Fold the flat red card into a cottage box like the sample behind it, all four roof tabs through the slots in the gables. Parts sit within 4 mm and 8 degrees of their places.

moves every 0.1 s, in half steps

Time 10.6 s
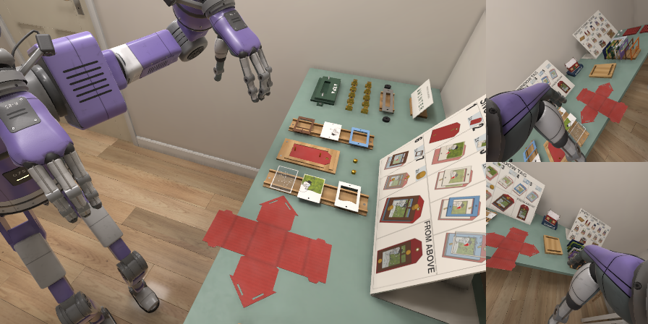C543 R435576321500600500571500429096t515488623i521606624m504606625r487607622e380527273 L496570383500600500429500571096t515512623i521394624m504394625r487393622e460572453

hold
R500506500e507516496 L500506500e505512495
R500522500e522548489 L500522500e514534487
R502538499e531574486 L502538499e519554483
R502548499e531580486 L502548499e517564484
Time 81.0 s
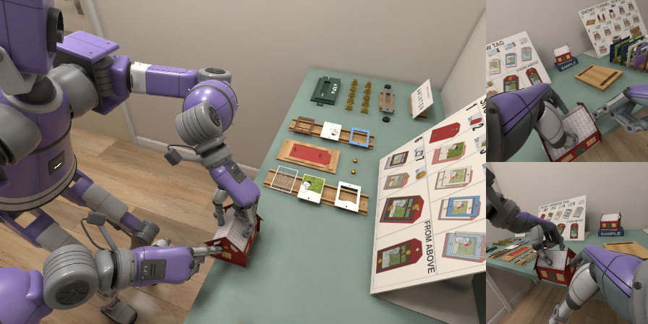C543 R473629325526570566596488476071t515488623i515605624m506543575r490540566e371598263 L494624333490597476412502548027t515483624i516425625m506456573r490460565e479597430

Ri500501500
hold
hold
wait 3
R491492481
R478482461 L502504501
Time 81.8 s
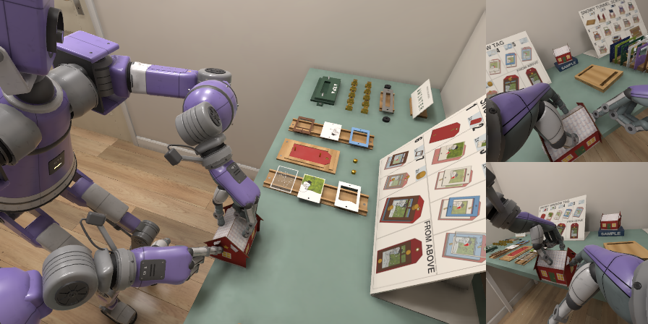C543 R472629324526570566596488476072t515488623i515606624m506543575r490540566e370597263 L494624333489597476412502548027t515483624i516425625m506456573r490460565e479597430

R468466458 L507504498
R462452467 L514504494
R458440472 L519504493
R455436475 L519504493
R462444481 L519502493
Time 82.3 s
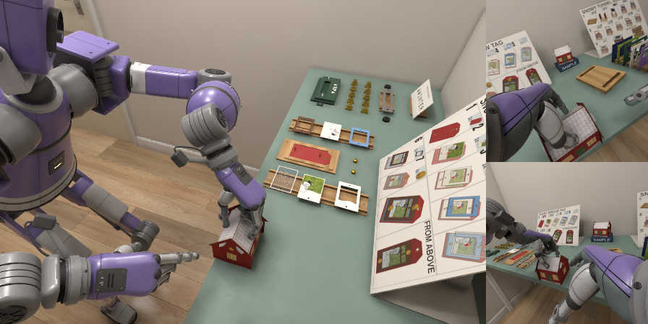C543 R463617315526570566596487476072t515488623i515606624m506543575r490540566e355590263 L497624332489597476412502548028t515483624i516425625m506456573r490460565e479597429

R471458486 L519502493
R486476492 L512504495
hold
hold
hold
hold
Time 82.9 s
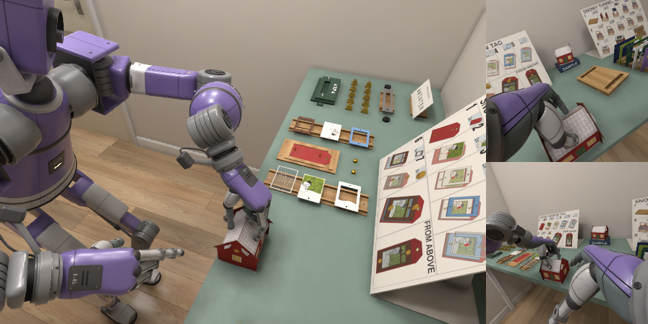C543 R457609312526570566596488476072t515488623i515606624m506543575r490540566e350588264 L500624331489597476412502548028t515484624i516425625m506456573r490460565e479597428

hold
R501500498
hold
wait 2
L502478501t500499500e502478501
L501454502t499500500e502468499
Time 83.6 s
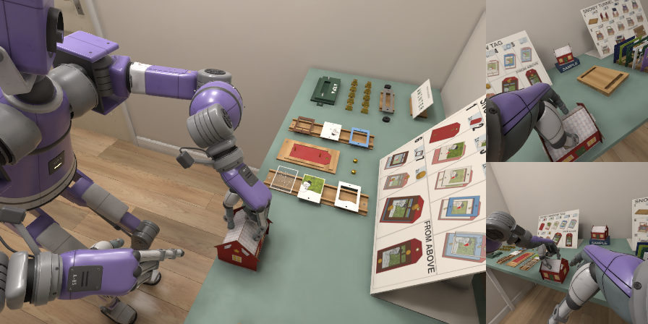C543 R457609312526570566596488476072t515488623i515606624m506543575r490540566e350588264 L500622331489597477412502548027t515483624i516425625m506456573r490460565e480595428

L499442510t500503500i500497500
R500502500 L495442519t500509500i500491500m500500501r500500501
L489440539t500513500i499485500
L485442556t500516500i500483500m500500501r500500501
L484446566t500517500i500483500
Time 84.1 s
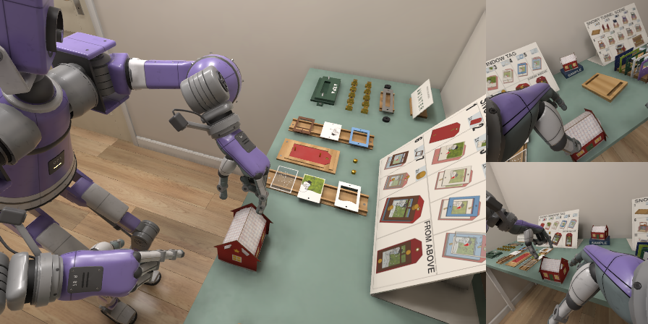C543 R458609312526570566596488476072t515488623i515606624m506543575r490540566e350588264 L498606339490597476412502548048t515496625i515410625m506456574r490460566e480588433

L482450564t500516498i500484498
L485456554t500510498
L489468539i500496499e495482532
L494484521e497486520
hold
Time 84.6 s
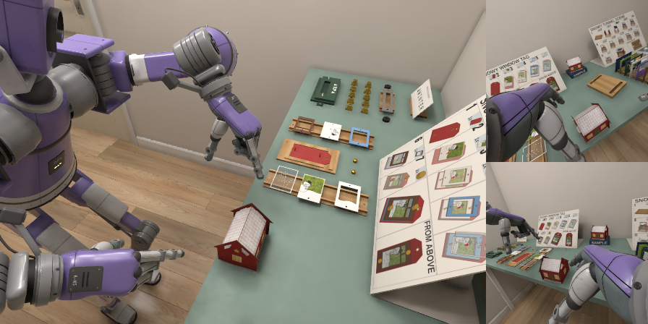C543 R457609312526570566596488476072t515488623i515606624m506543575r490540566e350588264 L494597351490597476412502548072t515512623i515394624m506456574r490460566e479583443

hold
hold
hold
L500500500
hold
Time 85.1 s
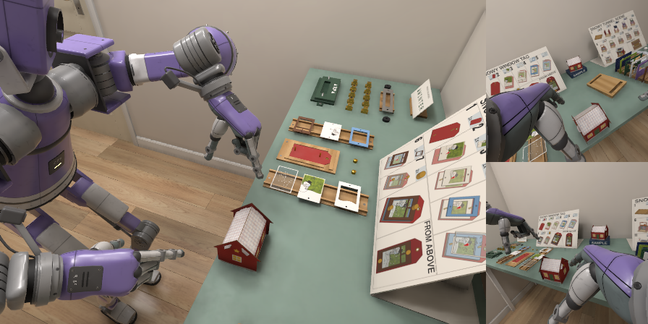C543 R457609312526570566596488476072t515488623i515606624m506543575r490540566e350588264 L494597351489597476412502548072t515513623i515394624m506456574r490460566e479583443

hold
hold
hold
hold
hold
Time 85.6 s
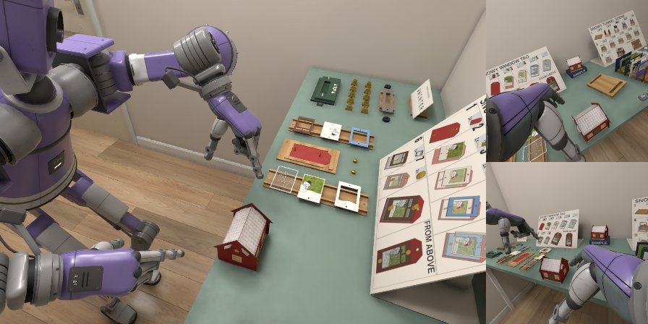C543 R458609312526570566596488476072t515488623i515606624m506543575r490540566e350588264 L494597351489597476412502548072t515513623i515394624m506456574r490460566e479583443

done
